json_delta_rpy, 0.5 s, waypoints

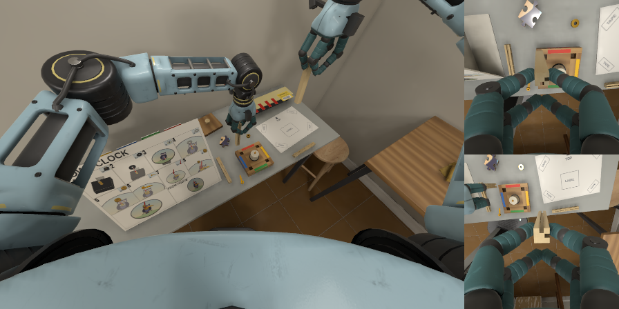R 533 -222 424, 0 0 -100, 41 -91 0, 10, tips 19 -13 131, 19 14 130, -19 6 128, -19 -6 128. L 494 -34 217, 4 0 -100, 41 -91 2, 10, tips 19 13 131, 19 -14 130, -19 -6 128, -19 6 128. Base. Head 0 60. Camera 122 -2 669, 50 0 -87, 0 -100 0

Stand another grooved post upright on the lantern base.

{"right": {"position": {"x": 0.0, "y": 0.2, "z": 0.1}, "grip": 0.00, "thumb": {"thumb_x": 0.0, "thumb_y": 12.0, "thumb_z": -5.0}, "index": {"index_x": -1.0, "index_y": -20.0, "index_z": -9.0}, "middle": {"middle_x": 0.0, "middle_y": -11.1, "middle_z": -5.0}, "ring": {"ring_x": 0.0, "ring_y": 11.1, "ring_z": -5.0}}, "left": {"position": {"x": -15.6, "y": -20.0, "z": -40.2}, "rotation": {"roll": -0.3, "pitch": 0.1, "yaw": 0.0}, "grip": 0.00, "thumb": {"thumb_x": 0.0, "thumb_y": -9.5, "thumb_z": -3.3}, "index": {"index_x": 0.0, "index_y": 14.2, "index_z": -6.1}, "middle": {"middle_x": 0.0, "middle_y": 6.0, "middle_z": -3.0}, "ring": {"ring_x": 0.0, "ring_y": -6.0, "ring_z": -3.0}}}
